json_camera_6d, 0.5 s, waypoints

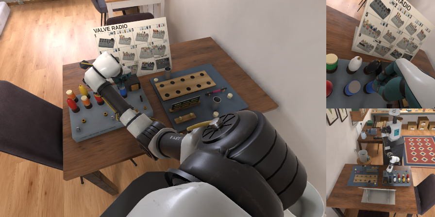R -206 -113 775, -5 62 78, 11 -77 62, 0, tips 16 42 123, 24 51 126, 6 50 125, -10 42 59, -22 40 53. Base. Head -49 53. Camera 698, 2 -59 -81
{"arm": {"position": [-0.206, -0.113, 0.775], "rotation": [-0.992, -0.120, 0.032, 0.114, -0.774, 0.623], "gripper": 0.000, "thumb": [0.016, 0.042, 0.123], "index": [0.024, 0.051, 0.126], "middle": [0.006, 0.050, 0.125], "ring": [-0.010, 0.042, 0.059], "little": [-0.022, 0.040, 0.053]}, "base": [0.000, 0.000, 0.000], "head": [-0.852, 0.918]}

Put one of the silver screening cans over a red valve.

{"arm": {"position": [-0.181, -0.136, 0.777], "rotation": [-0.992, -0.120, 0.032, 0.114, -0.773, 0.624], "gripper": 0.042, "thumb": [0.016, 0.014, 0.125], "index": [0.025, 0.077, 0.127], "middle": [0.006, 0.080, 0.126], "ring": [-0.011, 0.043, 0.064], "little": [-0.020, 0.038, 0.057]}, "base": [0.000, 0.000, 0.000], "head": [-0.853, 0.916]}
